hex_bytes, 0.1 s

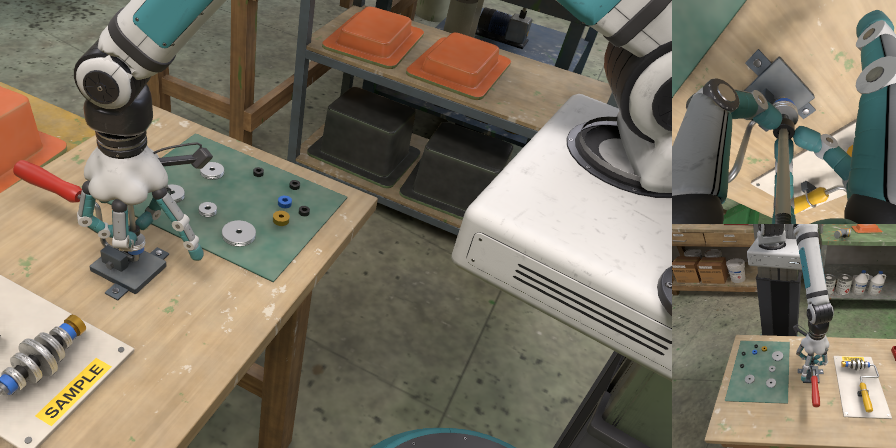R -210 634 677, 0 100 0, -56 0 -83, 17, tips 0 -17 132, 91 -30 145, 10 13 132, -9 13 132, -91 -30 145. Base. Camera 709, 8 65 76, 99 -12 0

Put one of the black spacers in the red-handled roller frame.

8008008008018017F1DE58007E580080080080081C81F8047E48208047F17FC7F8800800800
